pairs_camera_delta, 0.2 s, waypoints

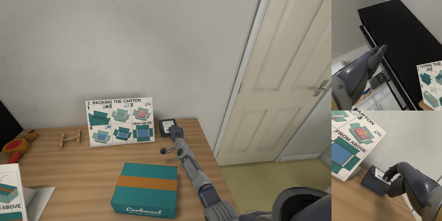R 38 148 916, -13 19 97, -12 -98 17, 18, tips 15 30 124, 24 63 126, 6 63 125, -10 40 66, -21 39 60. L -630 285 205, -78 19 59, 45 83 33, 29, tips 55 -104 74, 27 -143 97, 5 -153 102, -18 -145 97, -40 -123 85. Base. Head -20 36. Camera 736, 0 -81 -58

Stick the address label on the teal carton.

R: position x=-2 y=+0 z=+3 grip=+1 thumb thumb_x=+0 thumb_y=+0 thumb_z=+0 middle middle_x=+0 middle_y=+0 middle_z=+0 ring ring_x=+0 ring_y=+0 ring_z=+0 little little_x=+0 little_y=+0 little_z=+0 | L: position x=+0 y=+0 z=+0 grip=-1 index index_x=+0 index_y=+0 index_z=+0 ring ring_x=+0 ring_y=+0 ring_z=+0 | base forward=+0 left=+0 turn_left=+0.0 | head pan=+0.1 tilt=+0.0
